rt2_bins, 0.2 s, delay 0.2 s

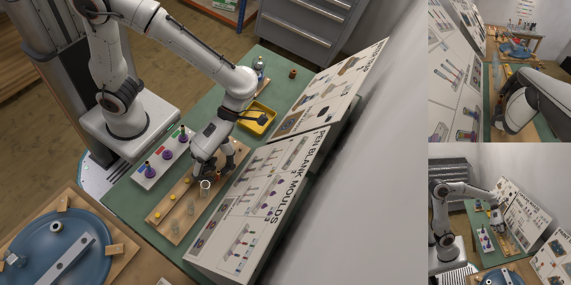R 514 -36 24, 39 -18 -90, -42 -91 0, 9, tips 25 45 154, 25 88 157, 9 62 105, -14 57 94, -30 55 85. Camera 673 -351 802, -27 45 -85, 81 58 6

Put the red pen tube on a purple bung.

0 128 128 127 128 128 128 253 128 129 128 128 126 128 128 128 128 128 128 128 128 128 128
